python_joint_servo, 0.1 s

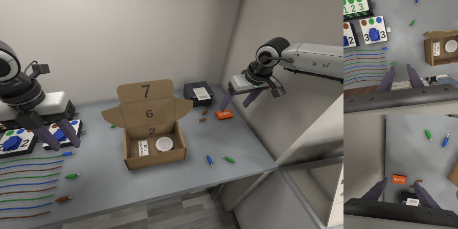R joints 97 40 -108 78 -89 65 -154, 612 -261 114, 25 4 -97, -22 98 -2, 92. L joints 83 65 -78 114 90 -96 60, 410 300 159, 0 0 -100, 19 -98 0, 44. Torso joints 376. Base. Camera 150 -1 546, 70 -1 -72, -2 -100 0
right.servo_j([1.693, 0.702, -1.890, 1.358, -1.556, 1.131, -2.693])
right.gripper.move(0.092)
left.servo_j([1.449, 1.129, -1.366, 1.991, 1.565, -1.676, 1.053])
left.gripper.move(0.044)
torso.move(0.376)
base.move(0.000, 0.000, 0.000)

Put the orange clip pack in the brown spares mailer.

right.servo_j([1.602, 0.642, -1.901, 1.240, -1.601, 1.011, -2.727])
left.servo_j([1.448, 1.129, -1.367, 1.991, 1.564, -1.675, 1.053])
torso.move(0.377)
